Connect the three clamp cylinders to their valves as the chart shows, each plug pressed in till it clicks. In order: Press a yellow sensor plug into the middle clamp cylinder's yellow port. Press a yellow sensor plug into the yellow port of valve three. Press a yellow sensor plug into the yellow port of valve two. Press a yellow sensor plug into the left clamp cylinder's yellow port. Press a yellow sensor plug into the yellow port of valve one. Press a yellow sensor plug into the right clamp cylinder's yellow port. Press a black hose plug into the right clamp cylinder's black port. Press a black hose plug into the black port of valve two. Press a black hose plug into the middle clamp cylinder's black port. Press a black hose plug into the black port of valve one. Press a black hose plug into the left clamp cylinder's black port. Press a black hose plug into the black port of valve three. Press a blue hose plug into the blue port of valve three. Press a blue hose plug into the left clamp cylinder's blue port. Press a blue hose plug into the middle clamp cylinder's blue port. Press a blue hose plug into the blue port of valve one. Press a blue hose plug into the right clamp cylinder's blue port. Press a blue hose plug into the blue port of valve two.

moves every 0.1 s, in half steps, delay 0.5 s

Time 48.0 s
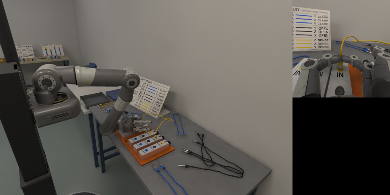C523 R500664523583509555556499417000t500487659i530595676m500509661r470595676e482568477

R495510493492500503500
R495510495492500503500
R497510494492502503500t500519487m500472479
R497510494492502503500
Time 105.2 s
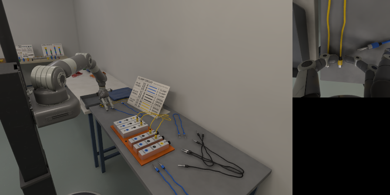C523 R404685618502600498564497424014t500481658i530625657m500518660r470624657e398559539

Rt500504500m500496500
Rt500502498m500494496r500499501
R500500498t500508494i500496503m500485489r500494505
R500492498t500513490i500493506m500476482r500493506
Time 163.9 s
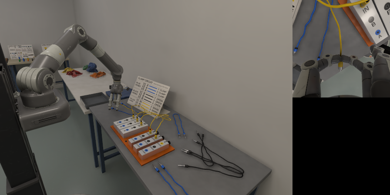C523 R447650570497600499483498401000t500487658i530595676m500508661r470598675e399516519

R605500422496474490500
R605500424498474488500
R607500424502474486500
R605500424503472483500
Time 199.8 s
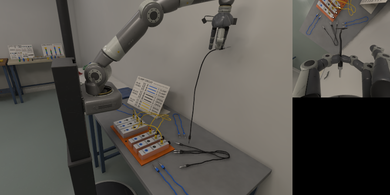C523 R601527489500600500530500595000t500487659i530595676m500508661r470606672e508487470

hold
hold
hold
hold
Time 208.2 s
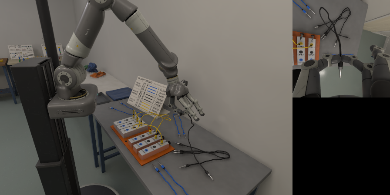C523 R553609449537592489558468426000t500487659i530595676m500508661r470606672e459473452

R479538507525492480500
R483532505527490479500
R484526503529488477500
R482522499533486477500
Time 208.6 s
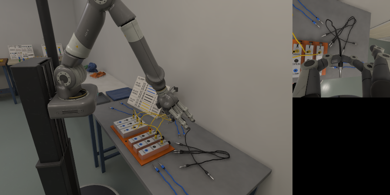C523 R547619454547588505556474421000t500487659i530595676m500508661r470606672e460474449

R477520498534486474500
R469516499536488474500
R462514500538488472500
R451512500542490469500
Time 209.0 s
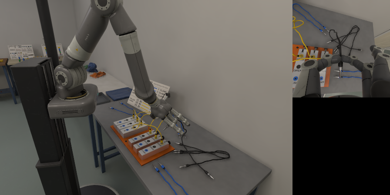C523 R542626456559577523557481420000t500487659i530595676m500508661r470606672e466479438

R445510499542494469500
R443512499538498470500
R446518503534500472500
R454534503528504475500
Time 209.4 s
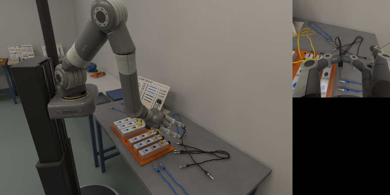C523 R535630458569553549562491422000t500487659i530595676m500508661r470606672e473497410

R464550504521506480500
R483570505514508486500
R499584506507508491500e503630483
R510578513503506495500e512602500
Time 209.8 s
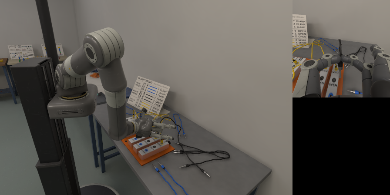C523 R524631458575525561563498422000t500487659i530595676m500508661r470606672e472516390

R519562517500506498500
R521542517500506498500
R519524515502504498500
R511512508
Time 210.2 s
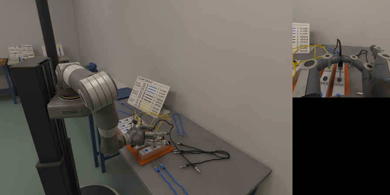C523 R518643460581506559559501419000t500487659i530595676m500508661r470606672e468547375

hold
hold
hold
hold
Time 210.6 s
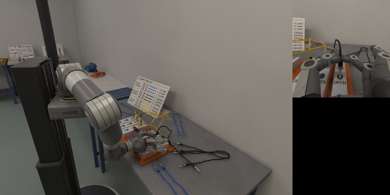C523 R522655463583503556556500417000t500487659i530595676m500508661r470606672e470566376

hold
hold
hold
hold
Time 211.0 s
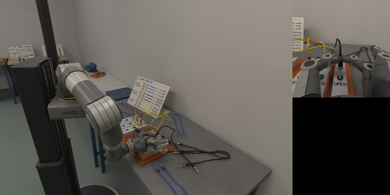C523 R523656464583503555555501417000t500487659i530595676m500508661r470606672e471568377

hold
hold
hold
hold
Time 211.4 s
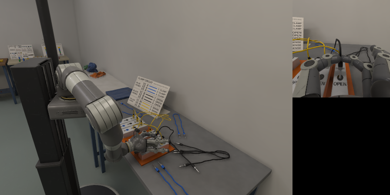C523 R523656464583503555555501417000t500487659i530595676m500508661r470606672e471568377

R505500507500500498500
R510502513
R508502509
hold
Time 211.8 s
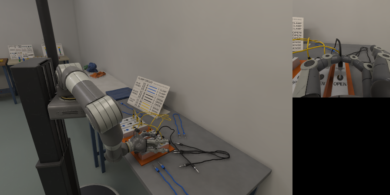C523 R523656464583503555555501417000t500487659i530595676m500508661r470606672e471568377

hold
hold
hold
hold
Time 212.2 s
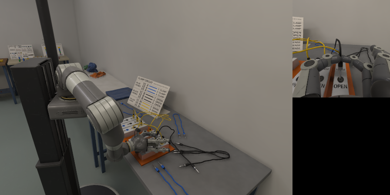C523 R525656465583503555555500417000t500487659i530595676m500508661r470606672e472569377

hold
hold
hold
R500502500
R498506498498498500500
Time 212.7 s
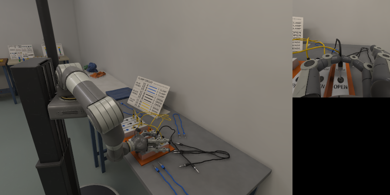C523 R525656465583503555555500417000t500487659i530595676m500508661r470606672e472569377

R498508498
R498510498
R498510498
R498508498
R495508497
R493506493
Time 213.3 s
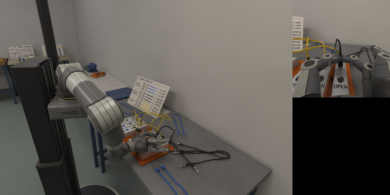C523 R525657465583503556556499417000t500487659i530595676m500508661r470606672e472569378

R492506489
R492502491
R491500491
R491500491
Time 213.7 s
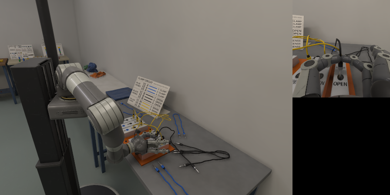C523 R524659465583503556556499417000t500487659i530595676m500508661r470606672e472570378

R491500491
R491500491
R491502491
R492504491498500502500
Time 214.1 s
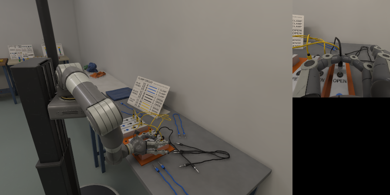C523 R523659463583503556556499417000t500487659i530595676m500508661r470606672e470571377

R493506493496500503500
R495508495494500503500
R497510496493500505500
R497512496493500505500
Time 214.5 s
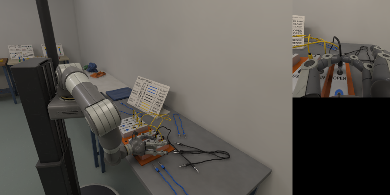C523 R521659462583502556556499417000t500487659i530595676m500508662r470606672e469571376

R497514496493500505500
R497514496493500505500
R497512496492502503500t500518488m500472479
R497514494493502505500
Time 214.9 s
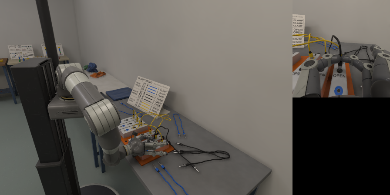C523 R520660461583504556556499417000t500487659i530595676m500508662r470606672e469570376

R497516494493500505500
R497518494493500505500
R497518494493502505500
R497518496493502505500
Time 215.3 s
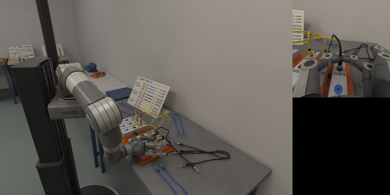C523 R521662461583508556556496417000t500486659i530595676m500508662r470606672e471569377

R497518496493500505500
R497516496493500505500e512494510
R497514494
hold
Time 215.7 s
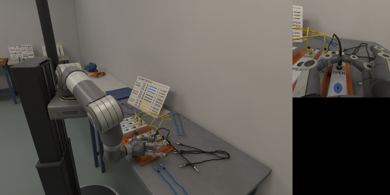C523 R521663461583512555556494417000t500486660i530595676m500508662r470606672e472568378

hold
R500500500500500500500
hold
hold
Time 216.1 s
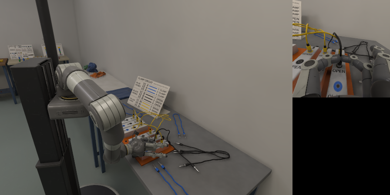C523 R521665461582515554556492418000t500486660i530595676m500508662r470606672e474567379

R500500498
hold
hold
Rt500517488i500502499m500474481r500501499
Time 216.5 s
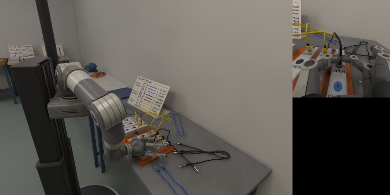C523 R521665461582515554556492417000t500486660i530595676m500508662r470606672e474567379

R498498498498500502500t500507492i500513493m500488489r500508494
R491494491497498507500t500495498i500517491m500506496r500510493
R479486483494496513500t500489498i500526483m500514498r500517487
R470474476491492522500t500489498i500520485m500516499
R470464476488492528500t500492500i500511491m500512502r500509492
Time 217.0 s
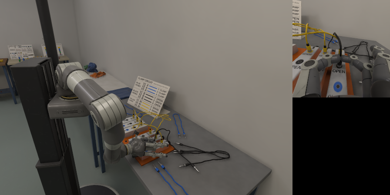C523 R521665462582515555556492418000t500486660i530595676m500508662r470606672e474567379

R479458483485492531500i500505496m500504501e504364526
R488454490483490531500i500503497e488358528
R501454494480488529500i500505496e484358539
R514458496474488528500i500502498e488362561
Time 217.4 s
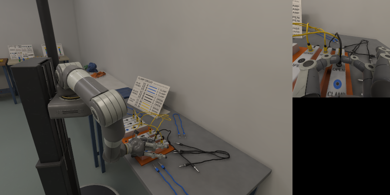C523 R519664460581520555557493418005t500483658i530612667m500512658r470615665e474561379

R528462499470492527500
R540466500466496528500
R551466500462498526500i500503497
R557464499459502525500
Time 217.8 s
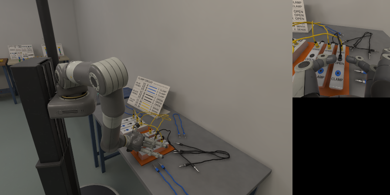C523 R514655456570543556563498422024t500475658i530623659m500523660r470624657e474533383

R559464501459504523500
R559466503459506523500
R559468503461506521500
R563468504460500517500
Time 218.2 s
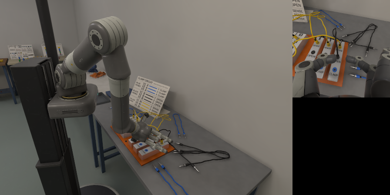C523 R519648454556568548568497427024t500475658i530622659m500522660r470624657e474504401

R569470501460492515500
R578470495458480515500
R583476487458468515500
R575486478464460516500
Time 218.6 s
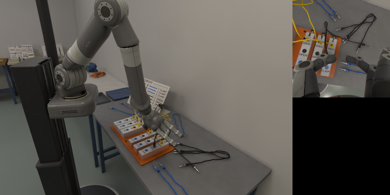C523 R530641453542587524567487427024t500475658i530622659m500522660r470624657e472486428

R565496475470456517500
R554504473479456518500
R546510474487454518500
R542516473493454519500i500503497
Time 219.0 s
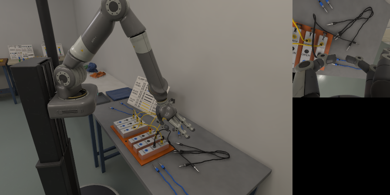C523 R545635453531595499574476437024t500475658i530623659m500522660r470624657e474484447

R540520471495454519500
R538526472499452516500
R538532474503450516500
R538536474506450515500
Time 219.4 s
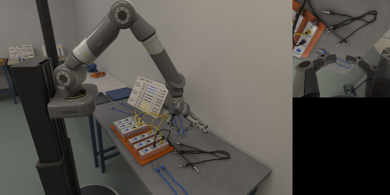C523 R560633447519597486594478475024t500475658i530623659m500522660r470624657e483493442

R538540474508450513500
R536548474508452511500
R535554476509454509500
R529564479511460508500
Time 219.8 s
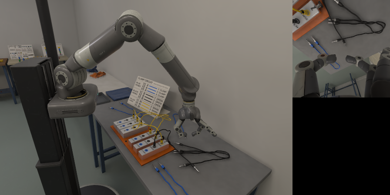C523 R568638441511599488599490506024t500475658i530622659m500522660r470624657e489502434

R522570484511468508500
R513566490509476507500
R506556497509484505500
R502542500507492505500
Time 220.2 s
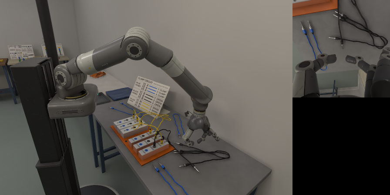C523 R576647436502600496590500543024t500475658i530622659m500522660r470624657e496519424

R500528498505496503500
R500514498
hold
R500498500
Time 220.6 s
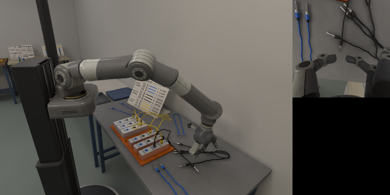C523 R580661432495600504576501564024t500475658i530622659m500522660r470624657e501538420

hold
hold
R500500500
hold
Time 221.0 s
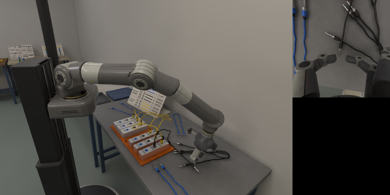C523 R580668432492599508573500568024t500475658i530622659m500522660r470624657e503546420

hold
R496512503498506498500
R495526507497512494500
R493530509497514494500e494502491
R493528507497514494500e497502492
R493530507497516492500
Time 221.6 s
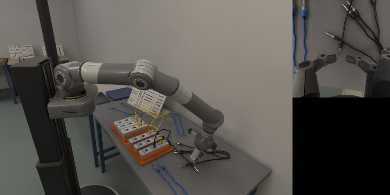C523 R581668432492599508574500568024t500475658i530622659m500522660r470624657e503546420

R493530507497514492500
R493530507497512494500
R495530505497510496500
R496530503498506498500
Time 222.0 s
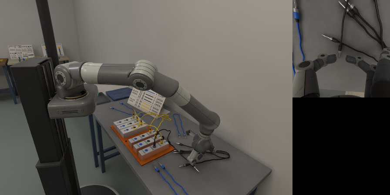C523 R580673434496600506579499561024t500475658i530622659m500522660r470624657e502547419

R498530502
R495522509
R490514516
R487506522
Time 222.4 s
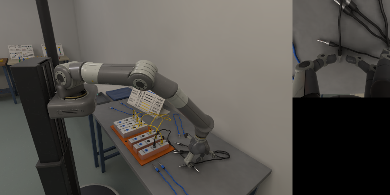C523 R578680435501600504585497552024t500475658i530622659m500522660r470624657e503547420

R484502525
R487498520
R492496511
R500494500
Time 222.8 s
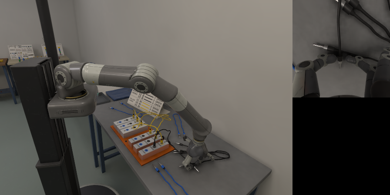C523 R577685436501600503586497551024t500475658i530622659m500522660r470624657e504550422

R506496489
R506496489
hold
hold
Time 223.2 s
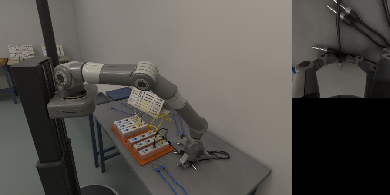C523 R575686441502600503586497551024t500475658i530622659m500522660r470624657e504548423

hold
hold
hold
hold
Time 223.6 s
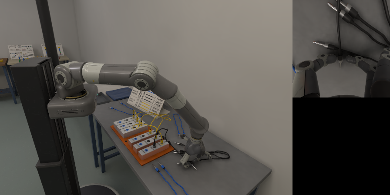C523 R575685439501600503586497551024t500475658i530622659m500522660r470624657e504548423

R500486500
R500468500
R502454498
R501450496502500502500
R505452491505500507500
R508458489508498509500
